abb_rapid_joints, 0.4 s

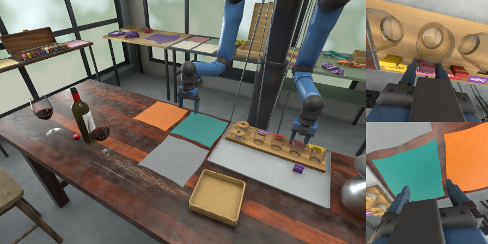R joints 5 3 105 0 -108 -5, 450 -250 125, 0 0 -100, 0 -100 0, 94. L joints 21 -20 112 0 -92 -15, 293 297 44, 0 0 -100, 10 -99 0, 48. Torso joints 781. Base. Camera 1229 299 724, -65 -49 -59, -60 80 -1
T_ROB_R: MoveAbsJ [5.3,3.4,104.7,0.0,-108.1,-5.3], vmax, fine, tool0;
T_ROB_R: g_MoveTo 94.0;
T_ROB_L: MoveAbsJ [20.8,-20.1,112.4,-0.2,-92.4,-14.8], vmax, fine, tool0;
T_ROB_L: g_MoveTo 48.2;
Set_torso [780.9];
Set_base [0.0,0.0,0.0];

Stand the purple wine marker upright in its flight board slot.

T_ROB_L: MoveAbsJ [20.8,-20.1,120.9,-0.2,-100.9,-14.9], vmax, fine, tool0;
